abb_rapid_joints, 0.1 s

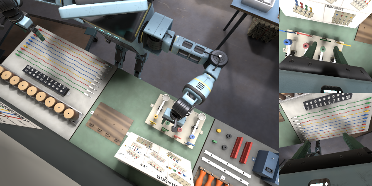R joints 144 67 -84 115 -62 115 -125, 362 -338 381, 0 0 -100, 0 -100 0, 110. L joints 111 98 -88 113 86 -72 15, 411 530 168, 33 -1 -94, -2 -100 1, 56. Torso joints 443. Base. Camera 584 440 1107, -27 -15 -95, -48 88 0
T_ROB_R: MoveAbsJ [144.1,66.8,-84.2,115.0,-61.7,115.2,-124.7], vmax, fine, tool0;
T_ROB_R: g_MoveTo 110.0;
T_ROB_L: MoveAbsJ [110.7,97.6,-87.5,113.2,85.8,-71.9,15.5], vmax, fine, tool0;
T_ROB_L: g_MoveTo 56.0;
Set_torso [443.2];
Set_base [0.0,0.0,0.0];

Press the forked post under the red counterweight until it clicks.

T_ROB_R: MoveAbsJ [144.2,66.8,-84.1,114.9,-61.7,115.3,-124.7], vmax, fine, tool0;
T_ROB_L: MoveAbsJ [115.5,105.5,-85.6,120.0,88.8,-78.2,14.0], vmax, fine, tool0;
Set_base [-0.3,0.1,0.0];
